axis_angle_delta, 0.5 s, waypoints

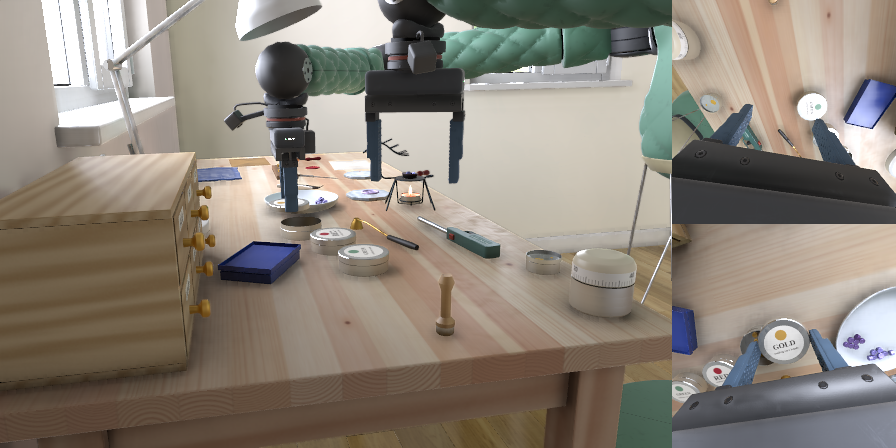R 882 -178 52, 0 0 -100, -18 -98 0, 69. L 801 108 135, -1 0 -100, 80 -60 -1, 84. Camera 1128 711 253, -34 -91 -26, -94 35 -2

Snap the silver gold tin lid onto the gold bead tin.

right position: -0.7 4.3 -0.6; rotation: -0.03 0.12 0.99 0.5; gripper: 5.8
left position: 0.1 0.1 -0.1; rotation: 0.52 0.85 -0.11 0.1
